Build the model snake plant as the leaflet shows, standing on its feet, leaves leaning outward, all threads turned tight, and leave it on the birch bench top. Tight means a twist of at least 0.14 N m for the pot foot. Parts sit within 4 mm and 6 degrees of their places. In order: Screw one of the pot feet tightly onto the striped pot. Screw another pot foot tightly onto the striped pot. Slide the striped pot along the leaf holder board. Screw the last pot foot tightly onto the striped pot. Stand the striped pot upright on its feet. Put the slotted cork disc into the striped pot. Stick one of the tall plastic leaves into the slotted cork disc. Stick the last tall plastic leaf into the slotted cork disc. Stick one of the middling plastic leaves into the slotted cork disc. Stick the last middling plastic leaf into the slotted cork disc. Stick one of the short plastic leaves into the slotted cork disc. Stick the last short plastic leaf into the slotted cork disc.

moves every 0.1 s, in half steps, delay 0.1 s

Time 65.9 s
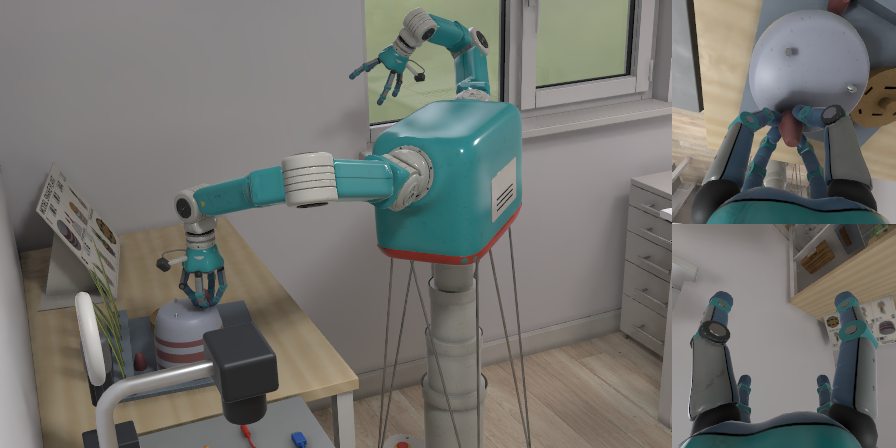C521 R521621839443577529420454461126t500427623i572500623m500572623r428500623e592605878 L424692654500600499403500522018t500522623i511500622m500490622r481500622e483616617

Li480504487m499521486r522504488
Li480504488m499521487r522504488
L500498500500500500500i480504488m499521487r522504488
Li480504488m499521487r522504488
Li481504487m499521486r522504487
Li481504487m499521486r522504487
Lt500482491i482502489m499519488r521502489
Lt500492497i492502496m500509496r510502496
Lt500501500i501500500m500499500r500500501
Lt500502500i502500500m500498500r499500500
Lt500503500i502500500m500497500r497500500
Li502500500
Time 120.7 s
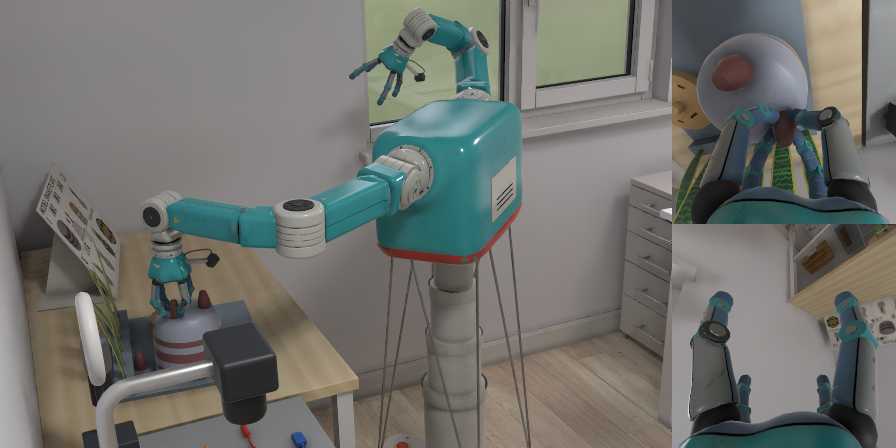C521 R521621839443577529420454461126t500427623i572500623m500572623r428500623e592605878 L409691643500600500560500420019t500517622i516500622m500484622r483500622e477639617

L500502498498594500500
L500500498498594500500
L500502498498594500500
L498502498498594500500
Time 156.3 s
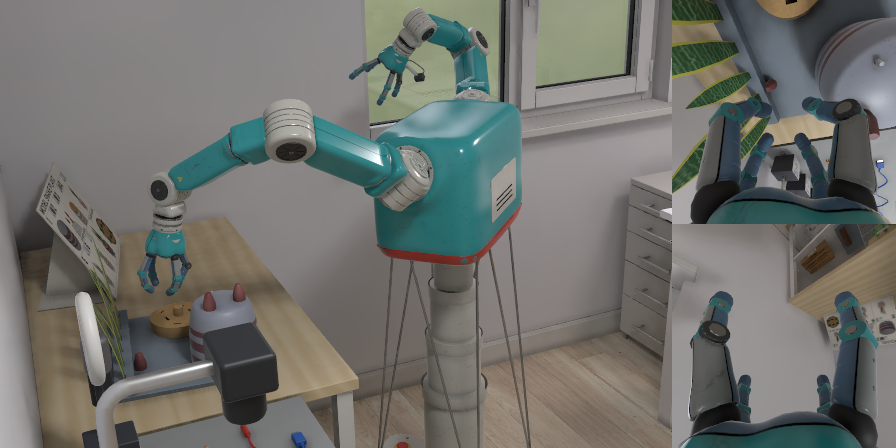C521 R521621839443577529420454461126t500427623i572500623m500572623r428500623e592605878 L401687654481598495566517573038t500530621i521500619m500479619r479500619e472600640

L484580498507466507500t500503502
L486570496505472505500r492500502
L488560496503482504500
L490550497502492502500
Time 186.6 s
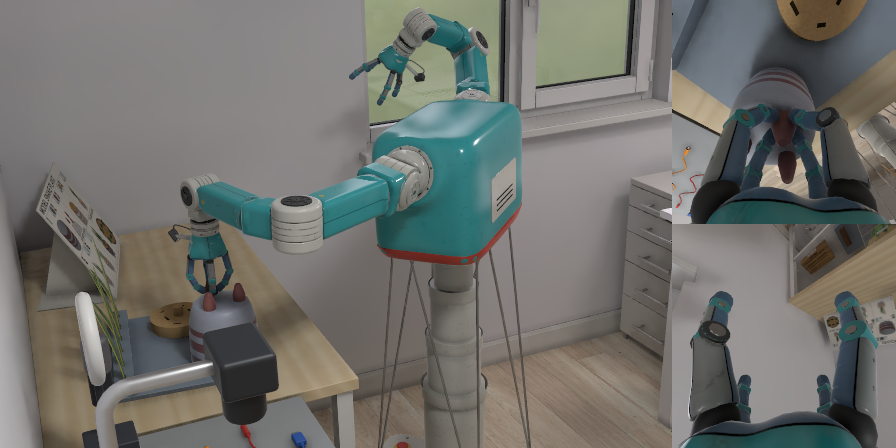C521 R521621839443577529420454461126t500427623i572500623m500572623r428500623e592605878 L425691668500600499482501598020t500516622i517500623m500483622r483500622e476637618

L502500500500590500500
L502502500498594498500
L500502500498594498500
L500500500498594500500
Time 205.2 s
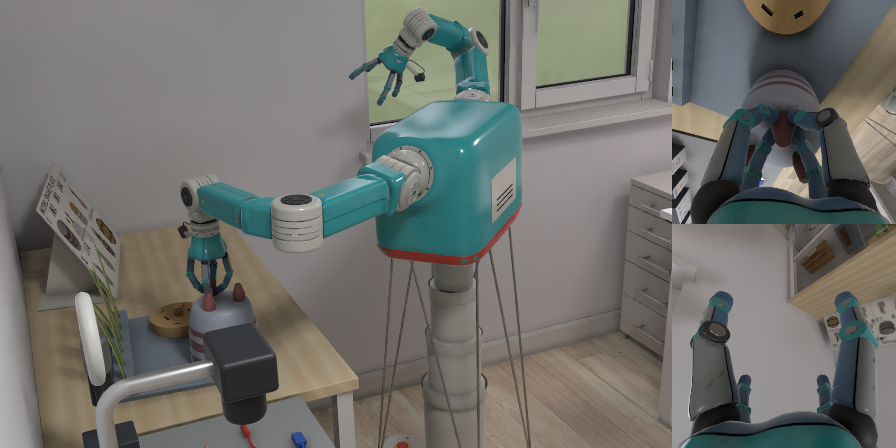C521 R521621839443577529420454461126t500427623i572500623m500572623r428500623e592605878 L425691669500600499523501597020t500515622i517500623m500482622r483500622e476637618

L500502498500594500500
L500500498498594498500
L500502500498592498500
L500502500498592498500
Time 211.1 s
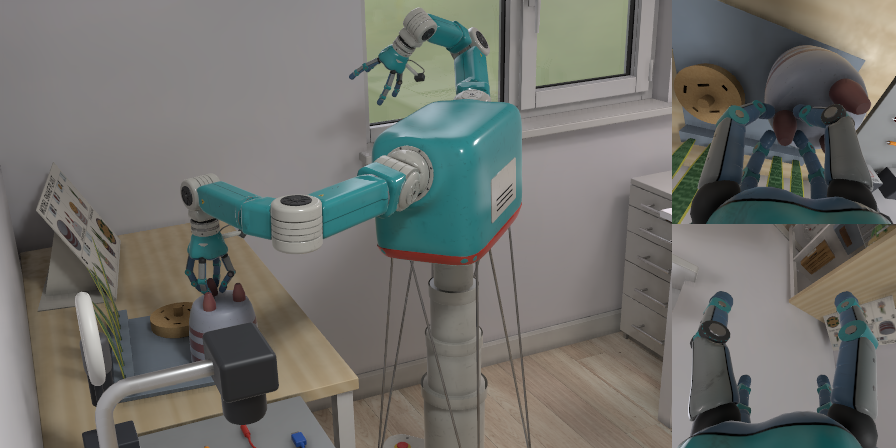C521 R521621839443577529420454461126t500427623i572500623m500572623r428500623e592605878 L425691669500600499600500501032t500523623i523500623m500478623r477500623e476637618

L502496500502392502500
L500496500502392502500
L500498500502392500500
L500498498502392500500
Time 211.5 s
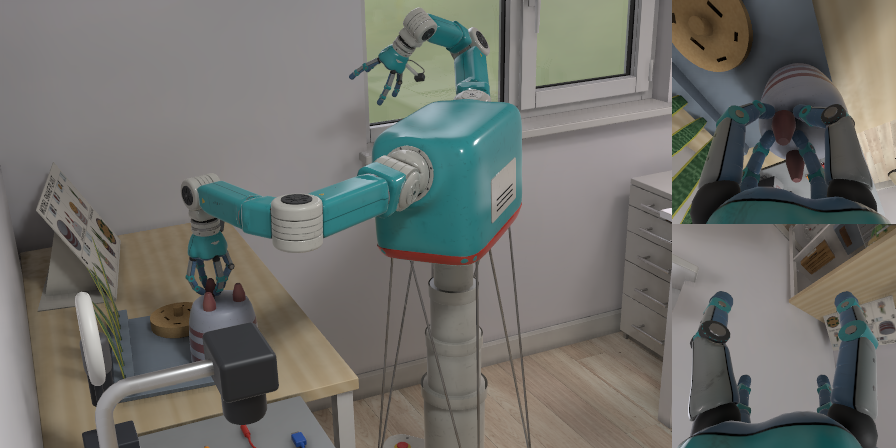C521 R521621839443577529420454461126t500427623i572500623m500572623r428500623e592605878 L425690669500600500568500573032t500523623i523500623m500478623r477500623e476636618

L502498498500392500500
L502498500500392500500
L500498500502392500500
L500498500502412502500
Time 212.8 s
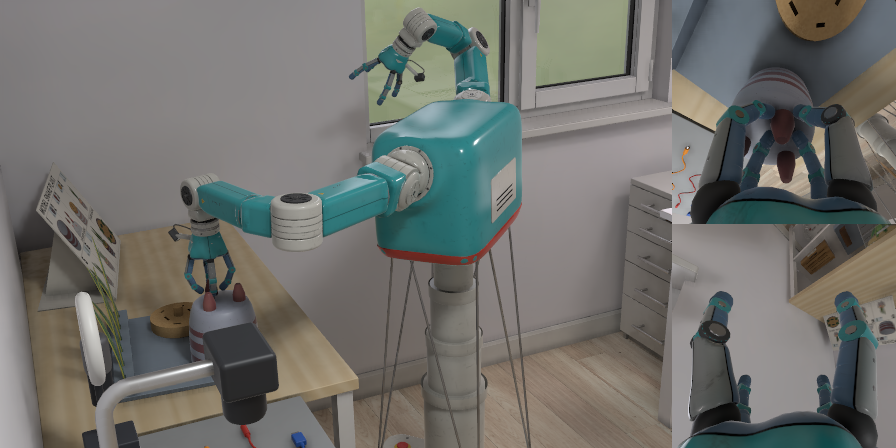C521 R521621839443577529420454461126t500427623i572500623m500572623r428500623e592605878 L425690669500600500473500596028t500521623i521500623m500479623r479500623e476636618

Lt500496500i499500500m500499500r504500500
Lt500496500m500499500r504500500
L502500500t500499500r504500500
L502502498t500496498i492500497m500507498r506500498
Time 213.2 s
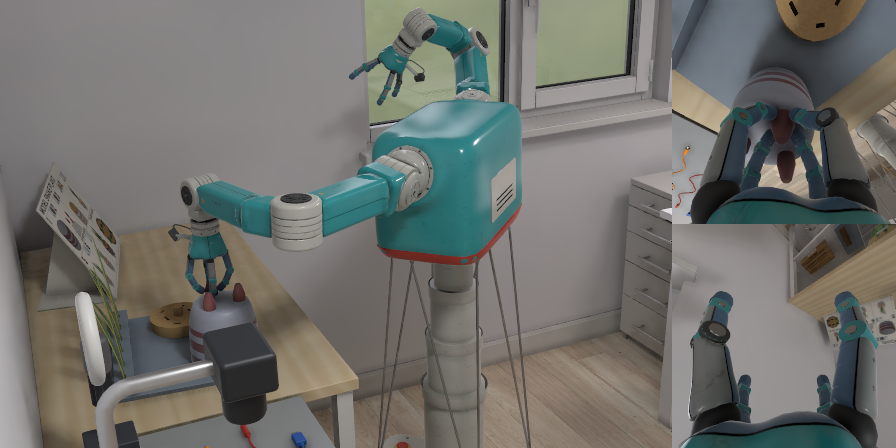C521 R521621839443577529420454461126t500427623i572500623m500572623r428500623e592605878 L425690669500600500473500596025t500517623i520500624m500479623r482500623e476636618

L500504498t500486493i477500488m500521490r519500489
L500504498t500478486i466500477m500532479r530500478
Lt500476484i464500474m500533476r533500475
L502502498i466500474
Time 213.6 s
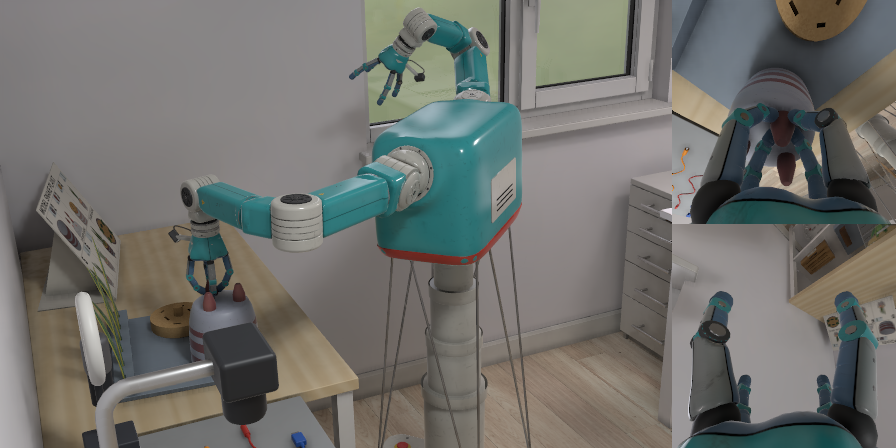C521 R521621839443577529420454461126t500427623i572500623m500572623r428500623e592605878 L425691669500600500473500596019t500515622i517500622m500482622r485500622e476636618

L502502498i466500475m500532477
L502504498
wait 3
L502504498500518500500
L502504498498554498500
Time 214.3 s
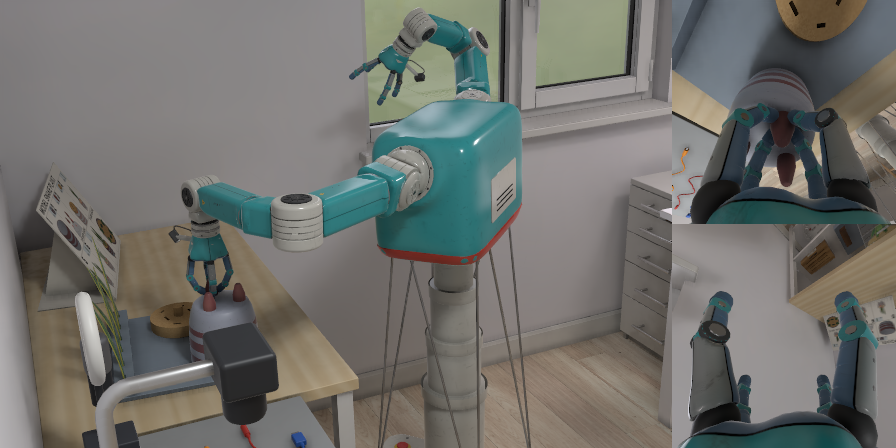C521 R521621839443577529420454461126t500427623i572500623m500572623r428500623e592605878 L425691669499600500475500597019t500515622i517500622m500482622r485500622e476636618

L502504498498580498500
L500504498498590498500
L500504498498592500500
L500506500500592500500
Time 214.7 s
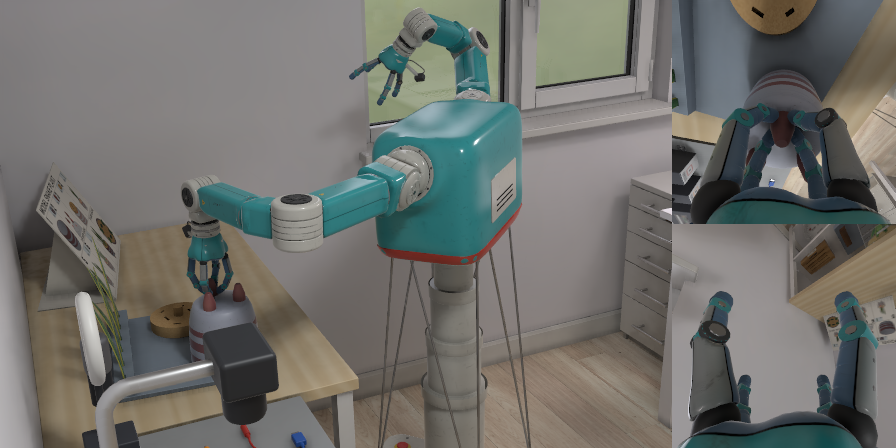C521 R521621839443577529420454461126t500427623i572500623m500572623r428500623e592605878 L425691669500600499532501595019t500515622i517500622m500482622r485500622e476637618

L500504500500594498500
L500504500498594498500
L500504500498592500500
L500504500498592500500
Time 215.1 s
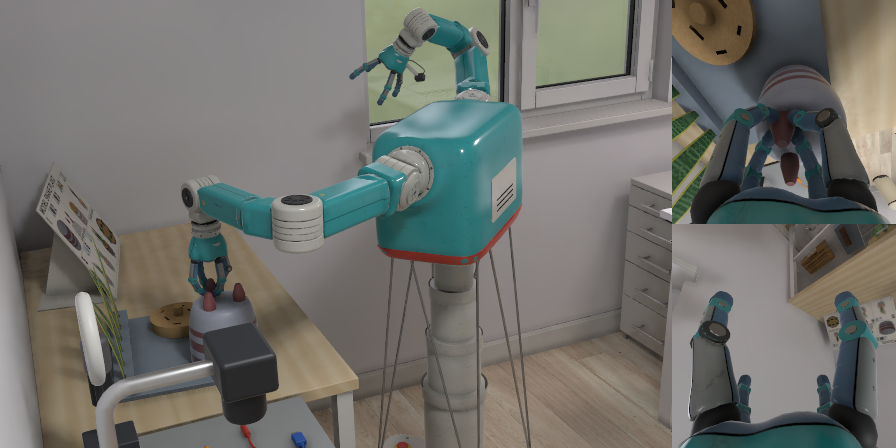C521 R521621839443577529420454461126t500427623i572500623m500572623r428500623e592605878 L425691669500600499585501552019t500515622i517500622m500482622r485500622e476637618

L500504502498594498500
L498504502498594498500
L500504502500592500500
L500504502500592500500
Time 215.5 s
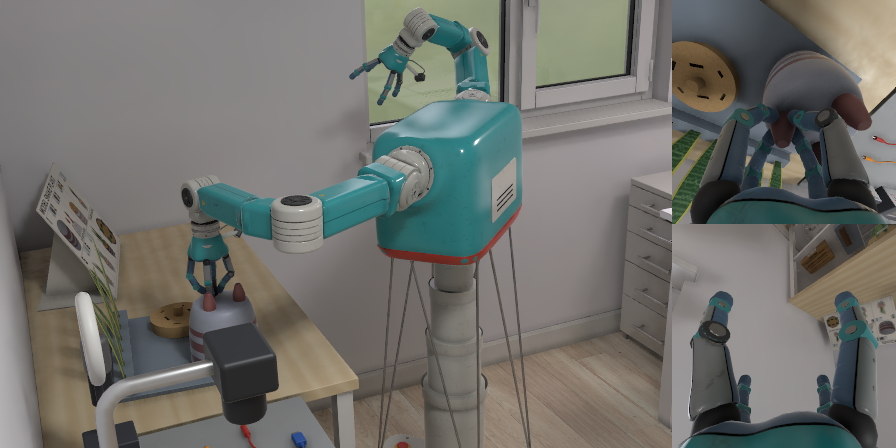C521 R521621839443577529420454461126t500427623i572500623m500572623r428500623e592605878 L425691668500600499599500486019t500515622i517500622m500482622r484500622e476637618

L499504504500594498500
L499504504498592498500
L499504504498592500500
L501504504500588500500
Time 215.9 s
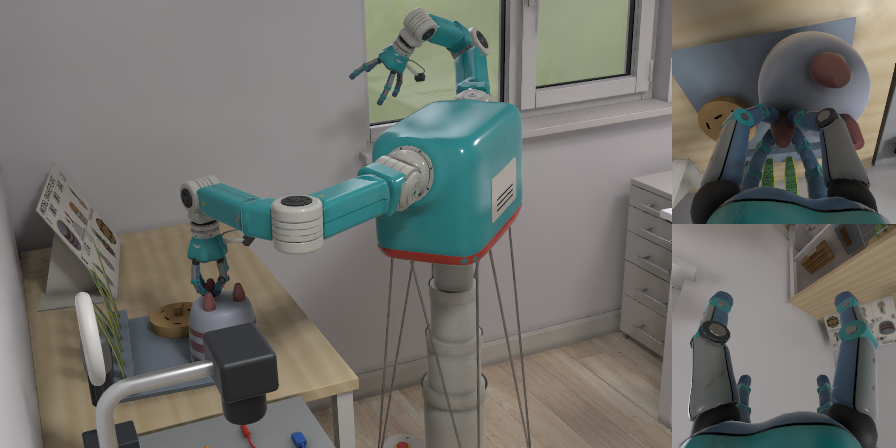C521 R521621839443577529420454461126t500427623i572500623m500572623r428500623e592605878 L425691668500600499568499426019t500515622i517500622m500483622r484500622e476637618

L501504504500582500500
L501504504500572500500i467501476r532501475
L501504504500564500500
L502504502500556500500
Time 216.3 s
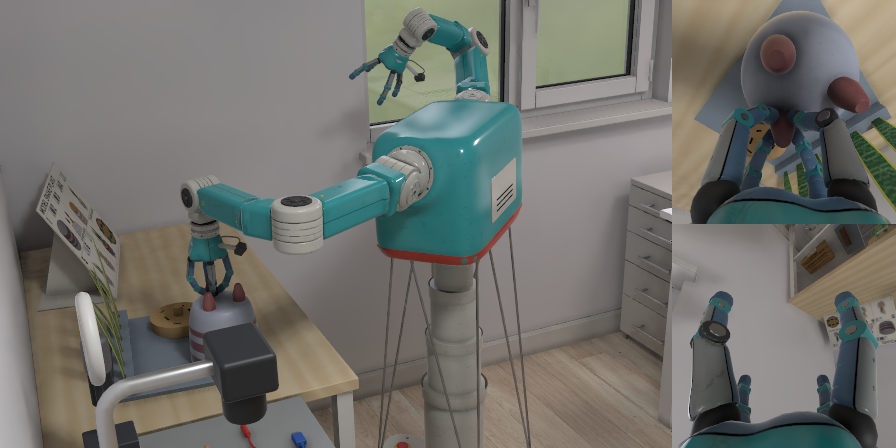C521 R521621839443577529420454461126t500427623i572500623m500572623r428500623e592605878 L424691668500600499517499401019t500515622i517500622m500483622r484500622e476637618

L502504502500552498500
L504504502500538498500
L504504502500518500500
hold
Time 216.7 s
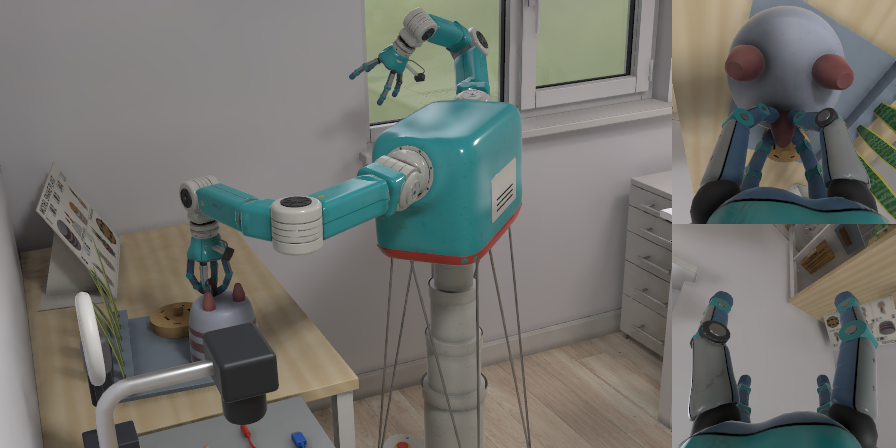C521 R521621839443577529420454461126t500427623i572500623m500572623r428500623e592605878 L424691668500600500487500401019t500515622i517500622m500483622r485500622e476637618

hold
L500498500500500500500
Li467501477r532501475
Li467501476r532501475
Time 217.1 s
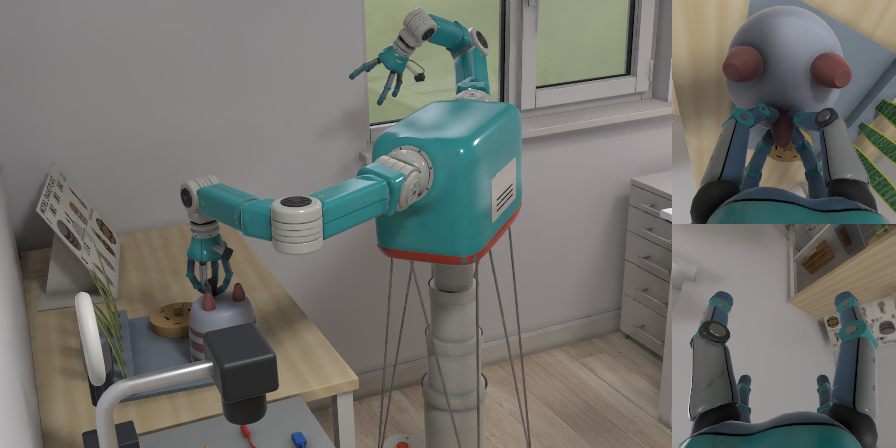C521 R521621839443577529420454461126t500427623i572500623m500572623r428500623e592605878 L424691668500600499487499401019t500515622i517500622m500482622r485500622e476638618

Li467501476r532501475
Lt500481488i472501482m500527483r527501481
Lt500493496i488501495m500511495r512501494
Lt500501500i501500500m500499500r499500500
Lt500502500i502500500m500498500r498500500
Lt500502500i502500500m500497500r497500500
Lt500503500i503500500m500497500r497500500
Lt500506500i504500500m500495500r494500500
Lt500505501m500497501
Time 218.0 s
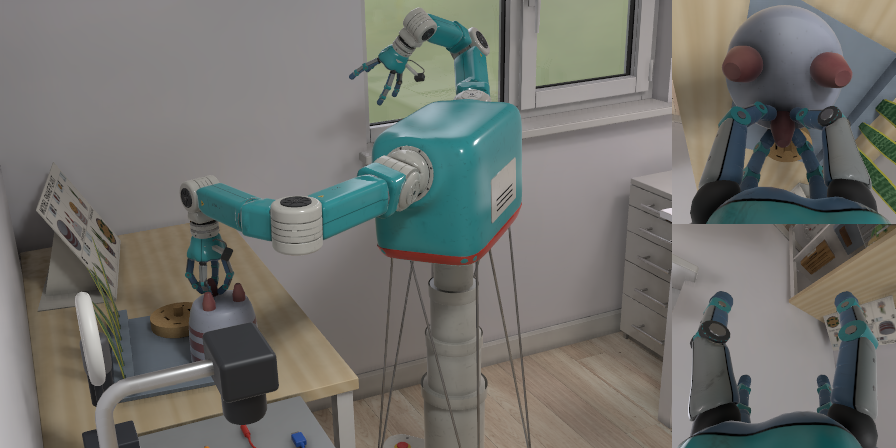C521 R521621839443577529420454461126t500427623i572500623m500572623r428500623e592605878 L424692668500600499486499401028t500519622i521500623m500478622r480500622e476638618

Lt500504501r496500501
Li502500501m500499501
hold
Li501500500
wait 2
L502474500500502500500t500508500i507500500m500493500r493500500
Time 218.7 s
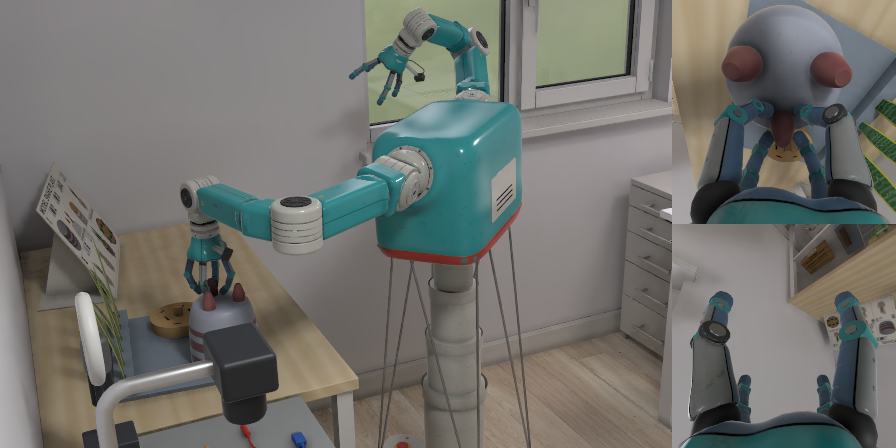C521 R521621839443577529420454461126t500427623i572500623m500572623r428500623e592605878 L424692668500600499486499401035t500524623i525500623m500475623r475500623e476638618

L504450501t500516500i516500500m500484500r484500500
L508432497500502500500t500523500i523500500m500477500r477500500
L511426489500504500500t500525500i527500500m500473500r473500500
L514440482500504500500t500526500i528500500m500472500r472500500
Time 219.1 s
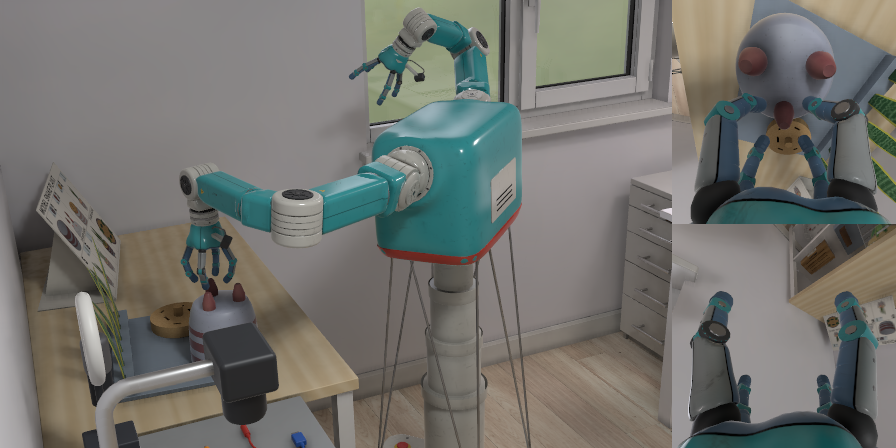C521 R521621839443577529420454461126t500427623i572500623m500572623r428500623e592605878 L425683668500600499485499401063t500539624i538500623m500462624r462500624e477633618

L515462478500504500500t500524499i527500499m500473499r473500499
L517472478500506498500t500516500i518500499e529458492
L515494480500506498500t500509499e522498487
L514524482500504500500e514532484
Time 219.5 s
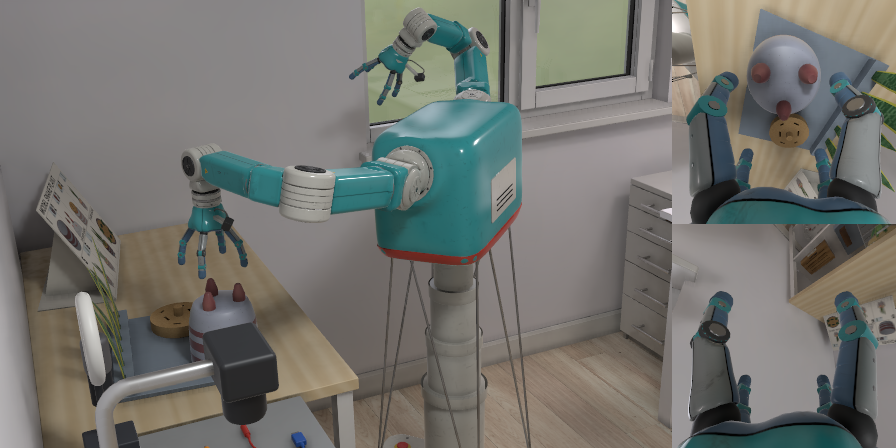C521 R521621839443577529420454461126t500427623i572500623m500572623r428500623e592605878 L428673664500600500481500402126t500571623i571500623m500429623r429500623e483622615

L510536483
L508532487500502500500
L505520495
L502508498
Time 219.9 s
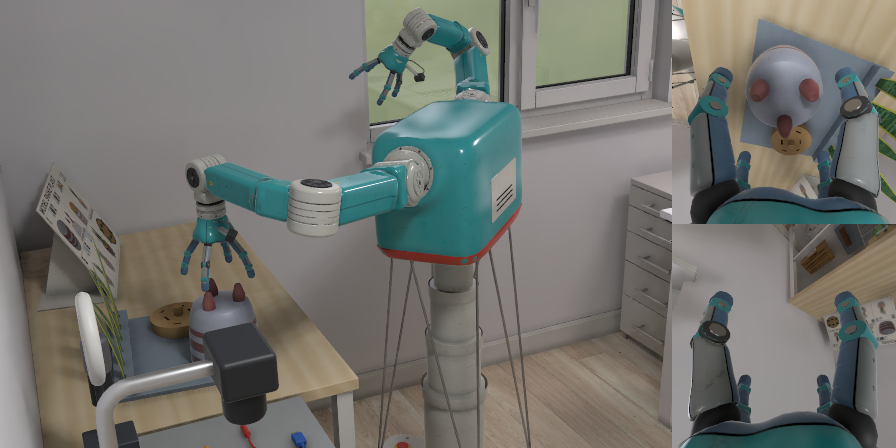C521 R521621839443577529420454461126t500427623i572500623m500572623r428500623e592605878 L431680660500600500479500402126t500573623i573500623m500427623r427500623e485629613

hold
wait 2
Lt500503499i503500499m500497499r497500499
Lt500513493i513500493m500487493r487500493
Lt500524485i524500485m500476485r476500485
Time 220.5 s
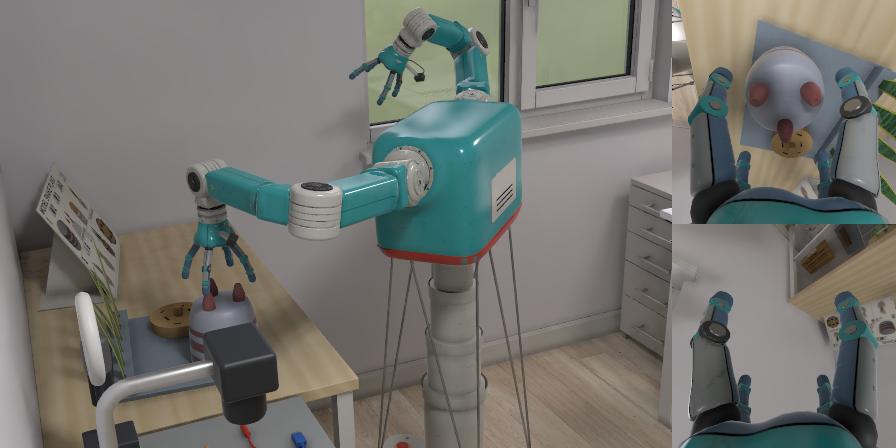C521 R521621839443577529420454461126t500427623i572500623m500572623r428500623e592605878 L430681660500600500479500402126t500575622i574500622m500425622r426500622e485629613

L502498500t500527480i528500479m500473479r472500479
Lt500519483i521500482m500479482r479500482
hold
hold
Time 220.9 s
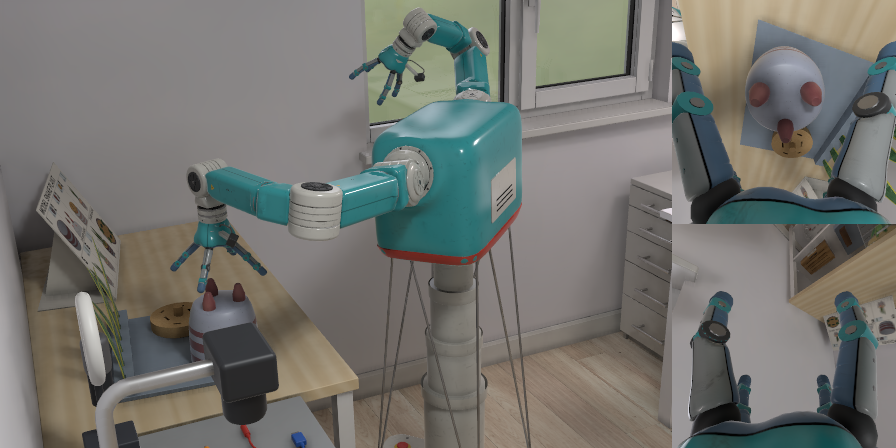C521 R521621839443577529420454461126t500427623i572500623m500572623r428500623e592605878 L431681660500600500479500402126t500602602i601500603m500398603r399500604e485629613

hold
L500512498t500500501i499500501m500501501r501500501
L500526498t500491507i490500509m500509508r509500508
L500534498t500488510i489500510m500510509r510500509
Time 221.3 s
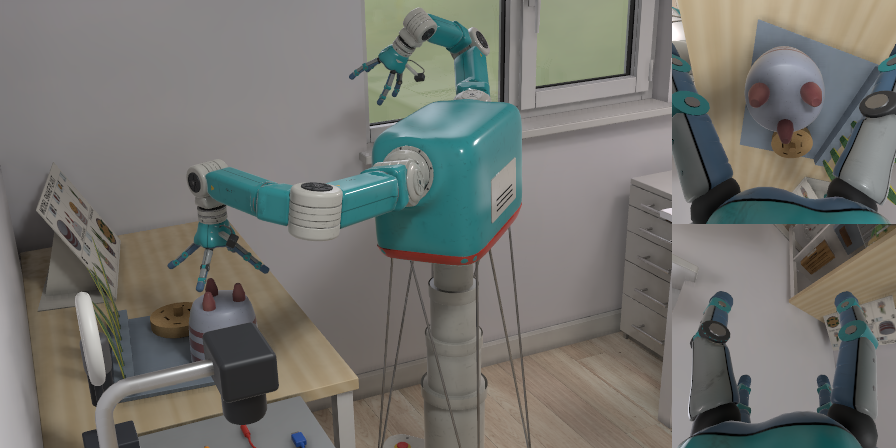C521 R521621839443577529420454461126t500427623i572500623m500572623r428500623e592605878 L431683660500600500479500402126t500602602i602500602m500398603r398500603e485630613

L500536498502498500500t500488509i492500506m500507506r507500506
L500534498t500490508i499500500m500502500r502500500
L500532498t500493505i502500497m500498497r498500497
L500530500t500495504i512500489m500488489r488500489
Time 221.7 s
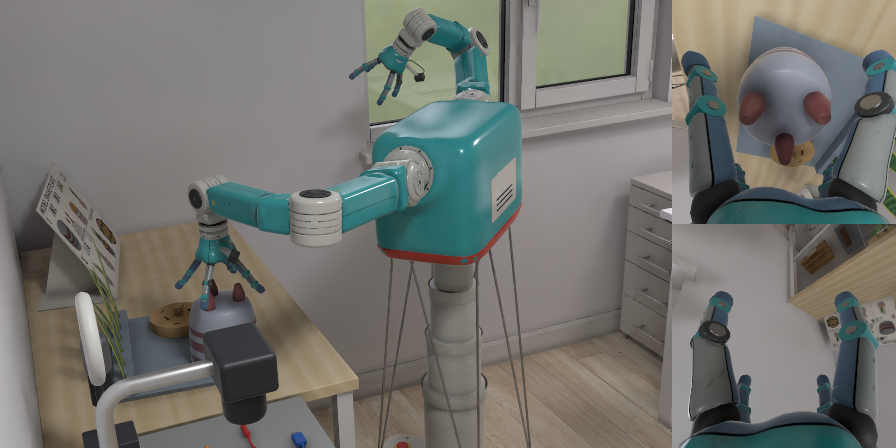C521 R521621839443577529420454461126t500427623i572500623m500572623r428500623e592605878 L431691660500600500480501402126t500588613i590500614m500410614r410500614e485634612

L500526500t500492504i508500493m500493493r493500493
L500522498t500498501i511500490m500490490r490500490
L502518498i497500502m500503501r503500501
L502514500i492500505m500503502r503500502
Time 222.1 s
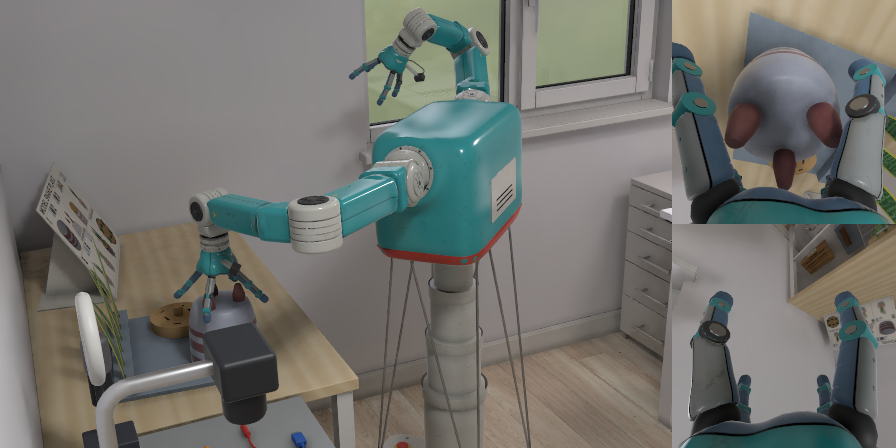C521 R521621839443577529420454461126t500427623i572500623m500572623r428500623e592605878 L430697660500600500480500402126t500582617i599500605m500403608r403500608e485636612

L500512500i494500505m500503502r503500502
L500506500i495500502m500500499r500500499
Li492500504m500498497r498500497
Li493500504m500494494r494500494
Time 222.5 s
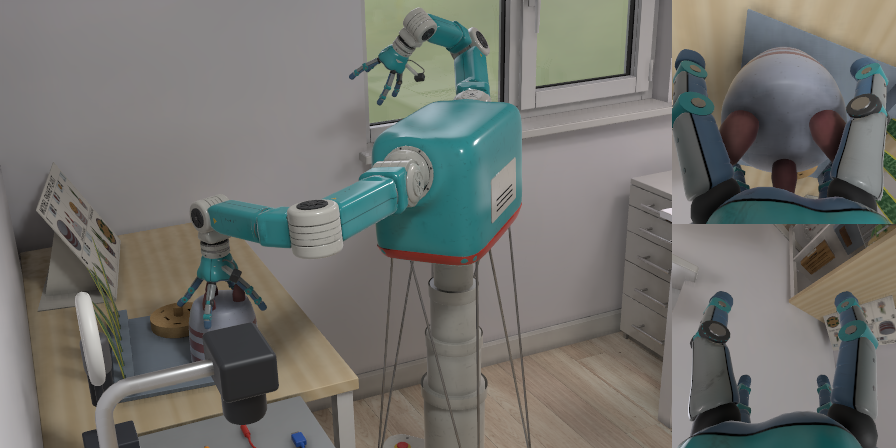C521 R521621839443577529420454461126t500427623i572500623m500572623r428500623e592605878 L430699660500600500480500402126t500584616i590500612m500410614r410500614e485638612

Lt500490505i491500506m500497498r497500498
Lt500501500i498500501m500488489r488500489
Lt500498502i495500503m500491492r491500492
Lt500499501i495500503m500496495r496500495
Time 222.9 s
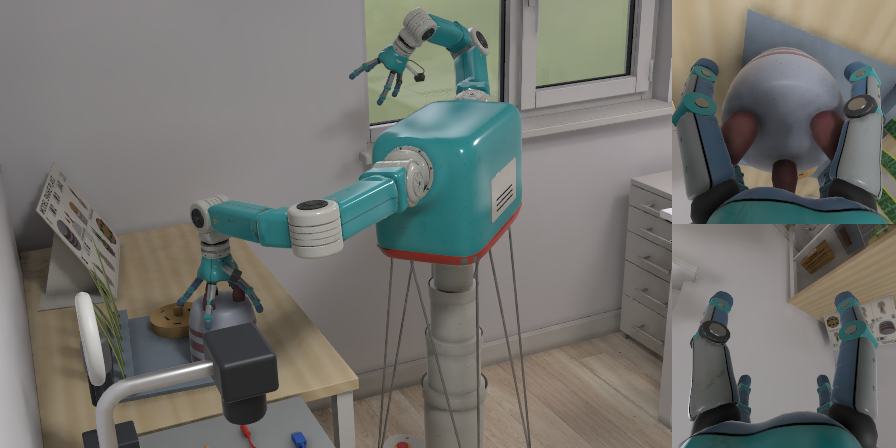C521 R521621839443577529420454461126t500427623i572500623m500572623r428500623e592605878 L430699660500600500480500402126t500581618i583500617m500404608r404500608e485638612

Lt500496503i496500503
Lt500496502i497500502m500503502r503500502
Li496500503m500506504r506500504
Lt500498502i495500503m500506504r506500504
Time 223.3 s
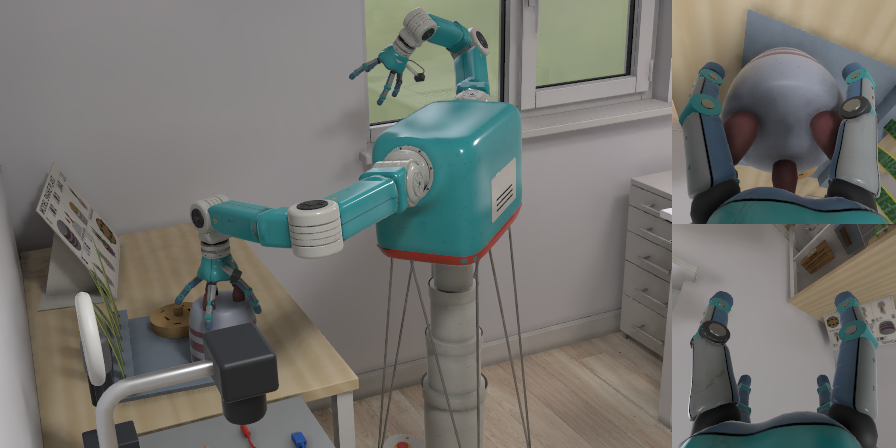C521 R521621839443577529420454461126t500427623i572500623m500572623r428500623e592605878 L431699660500600500480500402126t500577621i578500620m500405609r405500609e485638612

Lt500499501i495500503
Lt500498501i494500502m500505504r505500504
Lt500497501i494500501m500504503r504500503
Lm500505504r505500504
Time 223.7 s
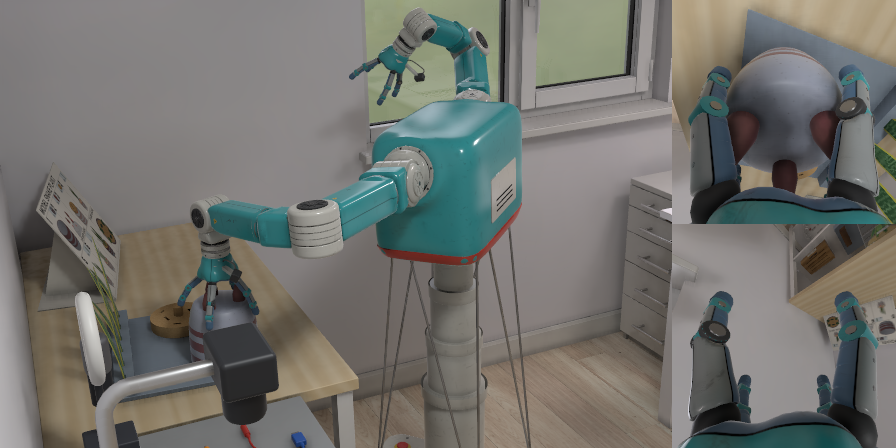C521 R521621839443577529420454461126t500427623i572500623m500572623r428500623e592605878 L431699660500600500480500402126t500575622i572500623m500411613r411500613e485638612

Li496500500m500507505r507500505
Li495500500m500507504r507500504
Li501500500m500507504r507500504
Li501500500m500506504r506500504
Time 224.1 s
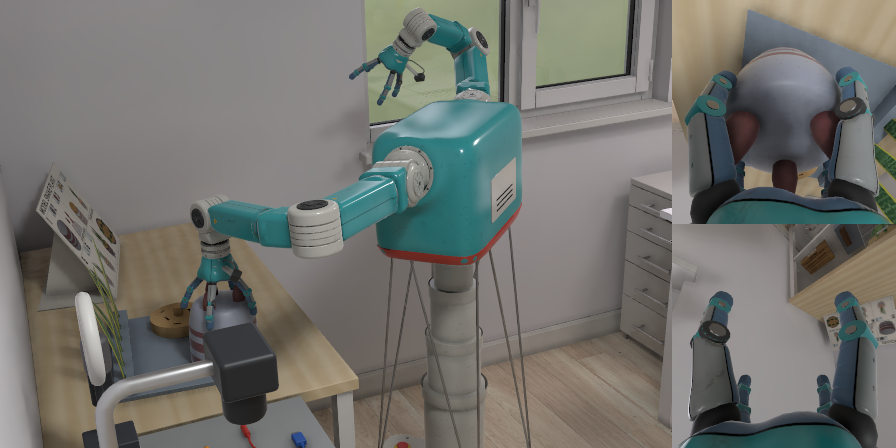C521 R521621839443577529420454461126t500427623i572500623m500572623r428500623e592605878 L431699660500600500480500402126t500573623i568500623m500419618r419500618e485638612

Lt500504498
Lm500505503r505500503
Lm500507502r507500502
Lm500508502r508500502
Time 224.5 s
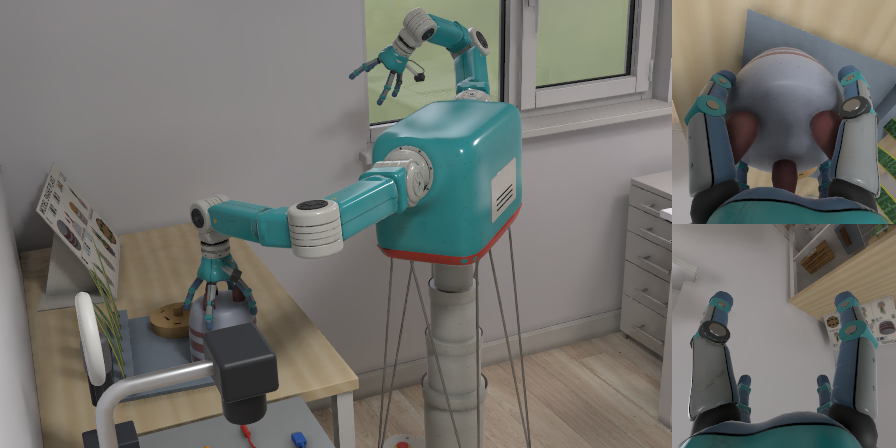C521 R521621839443577529420454461126t500427623i572500623m500572623r428500623e592605878 L431699660500600500480500402126t500576621i570500623m500424622r424500622e485638612

Lm500505501r505500501
Lm500504500
Lt500487504i484500503m500516504r516500504
Lt500474507i463500503m500537504r537500504
Lt500461505i444500496m500557498r557500498
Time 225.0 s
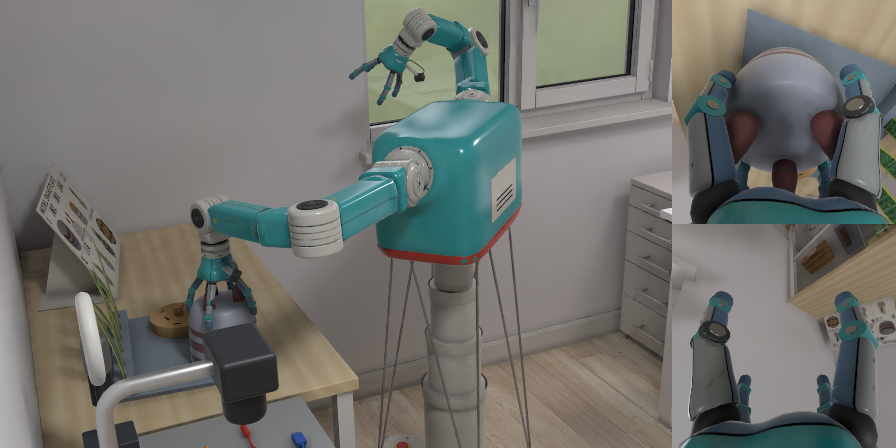C521 R521621839443577529420454461126t500427623i572500623m500572623r428500623e592605878 L430699660500600501480501402126t500570623i568500623m500431623r430500623e485638612

Lt500462503i439500493m500561495r562500495
Lt500463502
hold
Li440500492
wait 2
Le502510498
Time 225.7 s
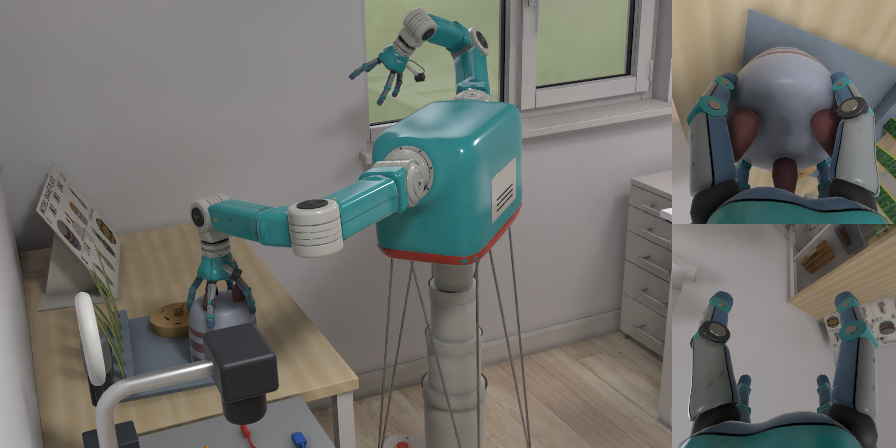C521 R521621839443577529420454461126t500427623i572500623m500572623r428500623e592605878 L430699660500600500480500402122t500567625i566500624m500432624r432500624e484637612

Re498500500 Le502536498
L500502498500500500500e504560499
Le504562501
Le503562504
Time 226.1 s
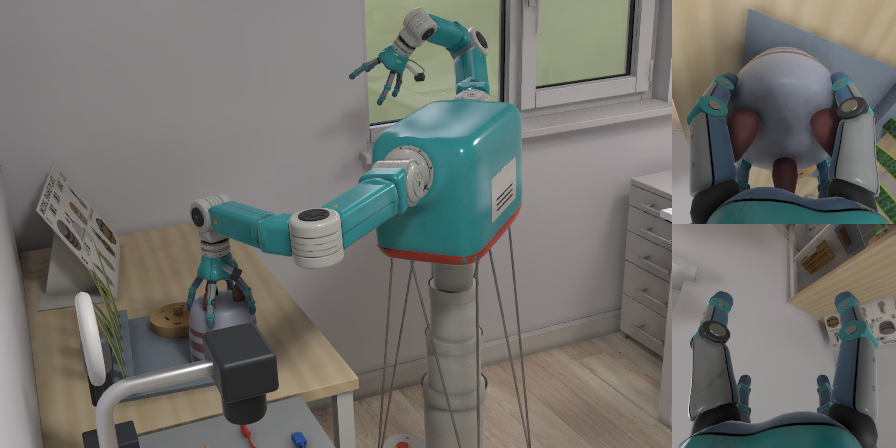C521 R521621839443577529420454461126t500427623i572500623m500572623r428500623e592606878 L431699660500600500480500402122t500567625i566500624m500432624r432500624e485647612

hold
L501502496
hold
hold
